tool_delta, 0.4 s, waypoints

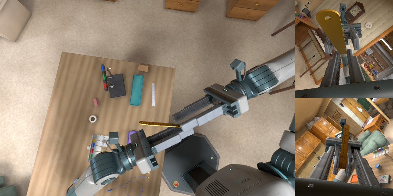R 98 474 8, -89 3 -46, -22 85 47, 46. L 117 491 -11, 91 1 42, 22 -86 -47, 17. Camera 1036, 0 99 16, 100 0 0

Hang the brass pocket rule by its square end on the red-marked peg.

R507500409500500500500 L503483501513507495483
